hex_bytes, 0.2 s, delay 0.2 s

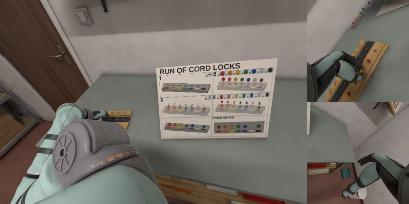R 409 240 -81, -1 100 -1, 89 1 46, 81, tips 13 -10 103, 18 89 104, 3 90 105. L -296 494 399, 0 100 0, -37 0 -93, 13, tips 13 -27 105, 20 -52 105, 5 -52 105. Base. Head 62 39. Camera 518, -9 68 73, 99 13 0

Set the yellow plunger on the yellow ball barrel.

800800800800800800000800800800800800800800800800800800800800800800FBD8007ED806801827801800814800800800800800800
